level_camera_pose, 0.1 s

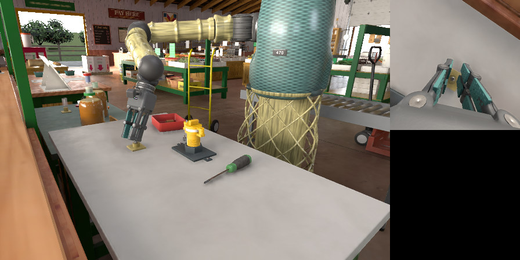R -204 278 768, -25 91 -34, -80 1 61, 21. Camera 331, 0 32 95, 100 -2 0
R449569442475591466420501561021

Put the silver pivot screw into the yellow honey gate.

R449571442
